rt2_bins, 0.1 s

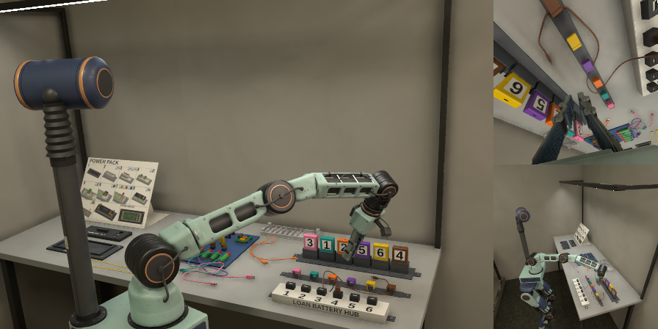R 681 -179 940, 5 43 -90, -100 8 -2, 14. Base. Camera -633 -887 1644, 73 63 -26, 64 -77 -6

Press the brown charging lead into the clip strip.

0 123 138 123 113 128 143 230 128 128 128
